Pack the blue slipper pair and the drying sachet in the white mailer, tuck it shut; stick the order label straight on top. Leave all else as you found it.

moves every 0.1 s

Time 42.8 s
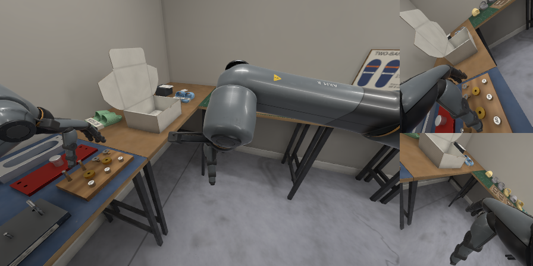C533 R507574323500600500508500600096t517487622i529606624m506607625r482607621e594532288 L409573336500600501492501400096t517513622i529394623m506393625r482393621e372570240 E505533

hold
R500499500 L500499500
R500495500e500496500 L500495500e500496500
R500491500e500490500 L500490500e500491500
R500486500e500486500 L500486500e500486499
R500483499e500483500 L500483500e500482499
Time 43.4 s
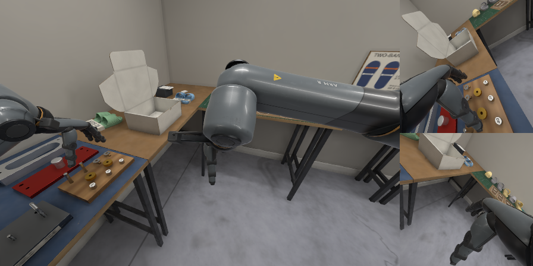C533 R507573323500600500508500600096t517487622i529606624m506607625r482607621e594532288 L409573336500600501492501400096t517513622i529394623m506393625r482393621e372570240 E505533

R500479500e500480500 L500479500e500480500
R500475500e500477500 L500475499e500478501
R500473500e500476499 L500473499e500476502
R500478500e500479500 L500478500e500478501
R500479500e500480500 L501479500e500479500
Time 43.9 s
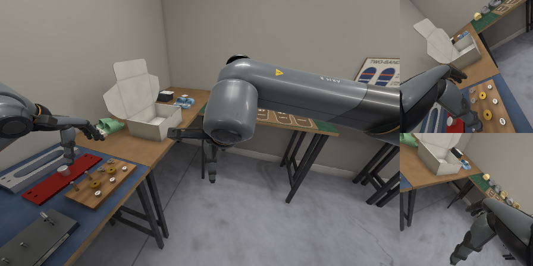C533 R507572323500600500508500600096t517487622i529606624m506607625r482607621e594532288 L409571336500600501492501400096t517513622i529394623m506393625r482393621e372569241 E505533

R500481500e500480500 L501481500e500480500
R500479500e500480500 L500480500e500480500
R500480499e500481500 L500481500e500481500
R500481500e500481500 L500481500e500481500
R500482500e500481500 L500482500e500481500
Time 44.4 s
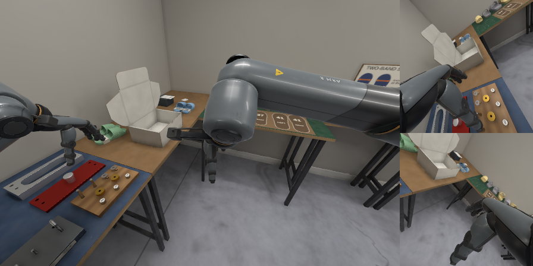C533 R507572323500600500508500600096t517487622i529606624m506607625r482607621e594532288 L409571336500600501492501400096t517513622i529394623m506393625r482393621e372569241 E505533

R500482500e500481500 L500481500e500481500
R500481500e500481500 L500481500e500482500
R501481500e500481500 L500481500e500481500
R501479500e500480500 L500479500e500480500
R500480500e500480500 L501480499e500480500
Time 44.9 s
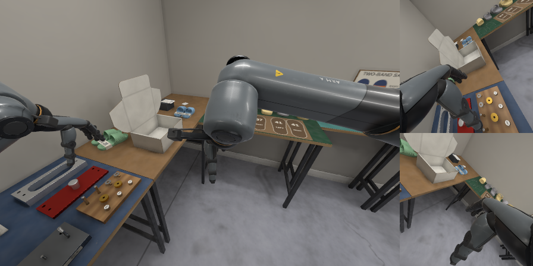C533 R507572323500600500508500600096t517487622i529606624m506607625r482607621e594532288 L409571336500600501492501400096t517513622i529394623m506393625r482393621e372569241 E505533

R500480500e500480500 L500481499e500481500
R500480499e500480500 L500480500e500480500
R500479499e500479500 L500478500e500479500
R500479500e500479500 L500478500e500478500
R500480500e500480500 L500480500e500480500
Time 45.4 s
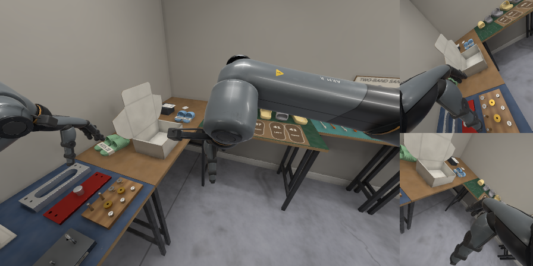C533 R507572323500600500508500600096t517487622i529606624m506607625r482607621e594532288 L409571336500600501492501400096t517513622i529394623m506393625r482393621e372569241 E505533

R500480500e500481500 L500481500e500481500
R500481500e500481500 L500481500e500481500
R500481500e500481500 L500481500e500481500
R500482500e500481500 L500481500e500481500
R500481500e500481500 L501481500e500481500
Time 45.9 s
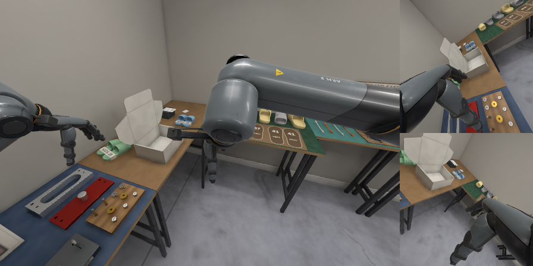C533 R507572323500600500508500600096t517487622i529606624m506607625r482607621e594532288 L409571336500600500492500400096t517513622i529394623m506393625r482393621e372569241 E505533

R500482500e500481500 L501482500e500482500
R500483500e500482500 L500483500e500482499
R500486500e501484501 L500486499e500484498
R500490499e501487501 L500490499e500487498
R500494499e500491500 L500494500
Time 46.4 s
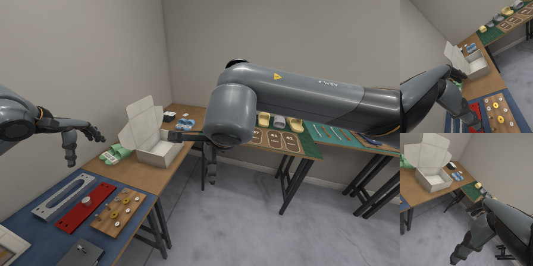C533 R507573323500600500508500600096t517487622i529606623m506607625r482607621e594532288 L409573336500600501492501400096t517513622i529394623m506393625r482393621e372570240 E505533

Re500498500
hold
hold
hold
hold
E492508
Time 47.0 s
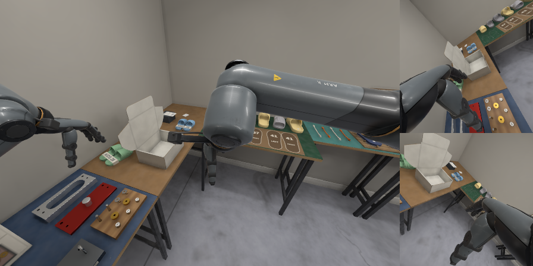C533 R507574323500600500508500600096t517487622i529606623m506607625r482607621e594532288 L409573336500600501492501400096t517513622i529394623m506393625r482393621e372570240 E505533

L500500500 E471530
E447555
E435568
E445558
hold
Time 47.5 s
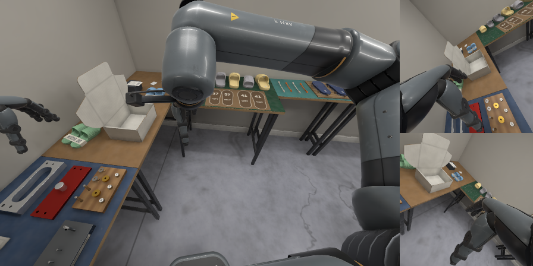C547 R484568324500600500484500599096t517487622i529606623m506607625r482607621e577527311 L386567314500600501516501401096t517513622i529394623m506393625r482393621e372564212 E491547

hold
hold
hold
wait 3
R500500500
R499501498498500501500
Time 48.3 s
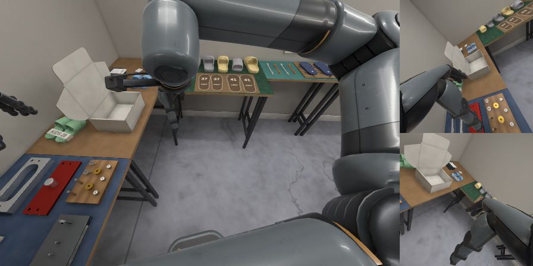C551 R479567324500600499479500598096t517487622i529606623m506607625r482607621e572526316 L381566308500600501521501402096t517513622i529394623m506393625r482393621e373563206 E488550

R498504493495500503500
R496506488491500505500
R495507483487501507500
R493508478484501509500
R492507473480502510500
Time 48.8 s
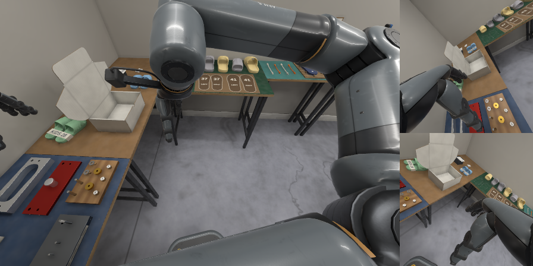C551 R475570314488597477479520596096t517487622i529606623m506607625r482607621e574531317 L381566308500600501521501402096t517513622i529394623m506393625r482393621e373563206 E488550

R490504468476503512500
R489500465472504514500e509520500
R489494463468506515500
R489486464465508516500
R490477466461510517500
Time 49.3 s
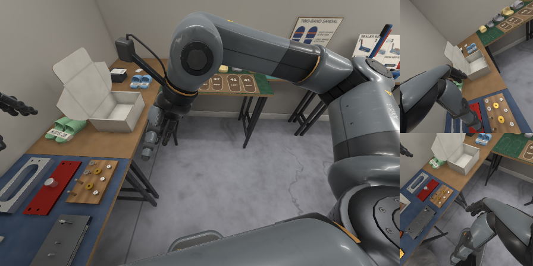C551 R469566294460563433478564574096t517487622i529606623m506607625r482607621e579543317 L381566308500600501521501402096t517513622i529394623m506393625r482393621e373563206 E488550

R491468471456512517500e514532494
R493459480452514516500e517531491
R497452492450516515500
R501447506446517515500
R506446523443518514500e518537482
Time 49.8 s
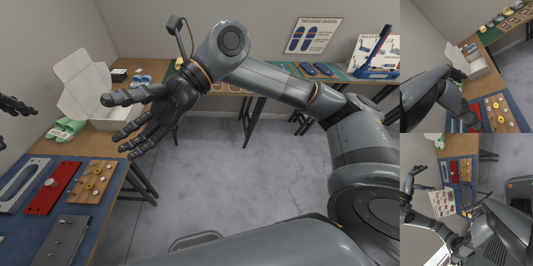C551 R466539289432478430466594504096t517487622i529606623m506607625r482607621e587561312 L381567308500600501521501402096t517513622i529394623m506393625r482393621e373563206 E488550

R513449540441518512500e519534479
R519456556438518510500e519534476
R526468569435517510500e519534472
R534484580434516510500e519532468
R541503586433515510500e519530465
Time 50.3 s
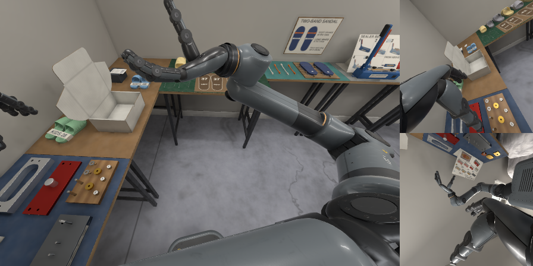C551 R479520327430430517442542430096t517487622i529606623m506607625r482607621e598577298 L381566308500600501521501402096t517513622i529394623m506393625r482393621e373563206 E488550

R546522586433513510500e518526464
R551538582433512510500e517523462
R554547572437512511500e516520461
R556550558442512512500e514517461
R556548542448512512500e512514462
